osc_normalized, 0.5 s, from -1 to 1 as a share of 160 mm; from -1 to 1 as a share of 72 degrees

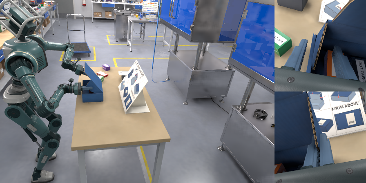R 468 -142 943, 100 -5 3, -5 -100 -1, 2. L 476 78 957, 90 -5 -44, -7 -100 -1, 47. Base. Camera 409 -1531 1686, 26 84 -48, 96 -26 7

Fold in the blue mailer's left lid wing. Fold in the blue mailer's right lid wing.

[0.000, 0.000, 0.000, 0.000, 0.000, 0.000, 0.99, -0.097, 0.282, 0.282, 0.097, 0.240, -0.071, -0.38, 0.000, 0.000, 0.000]
